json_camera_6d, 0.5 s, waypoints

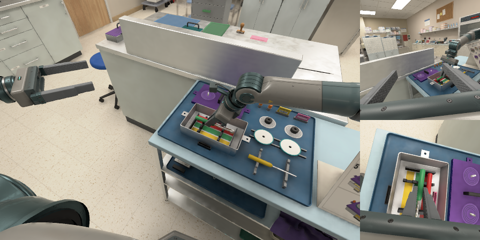R 125 7 703, -28 37 89, 49 -74 46, 15. L -284 -137 507, 89 -30 35, 46 64 -61, 128. Base. Camera 600, 0 -65 -76
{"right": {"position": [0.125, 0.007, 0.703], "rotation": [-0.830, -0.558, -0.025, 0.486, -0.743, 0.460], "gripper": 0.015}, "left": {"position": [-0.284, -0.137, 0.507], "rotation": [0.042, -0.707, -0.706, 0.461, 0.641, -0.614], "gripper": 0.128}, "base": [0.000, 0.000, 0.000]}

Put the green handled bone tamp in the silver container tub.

{"right": {"position": [0.125, 0.024, 0.723], "rotation": [-0.829, -0.558, -0.031, 0.484, -0.745, 0.460], "gripper": 0.009}, "left": {"position": [-0.283, -0.137, 0.507], "rotation": [0.043, -0.706, -0.707, 0.461, 0.642, -0.613], "gripper": 0.128}, "base": [0.000, 0.001, 0.000]}
